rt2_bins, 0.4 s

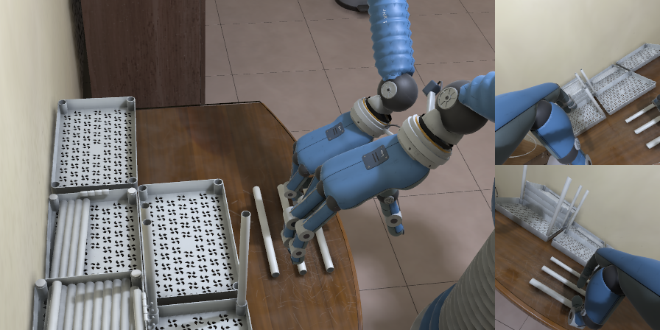R 602 -83 758, 0 -1 -100, 100 0 0, 11, tips 30 49 176, 32 101 178, 11 70 120, -19 65 106. L 646 221 992, 0 0 -100, -100 0 0, 154, tips 27 17 196, 37 -167 198, 7 -168 200, -22 -169 194. Camera 989 1123 1978, -13 -73 -67, -99 15 4

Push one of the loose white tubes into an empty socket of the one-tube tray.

0 127 132 114 128 128 128 238 128 128 128 128 128 128 128 128 128 128 128 128 128 128 128 128 128 128 0 128 128 128 128 128 128 128 128 128 128 128 128
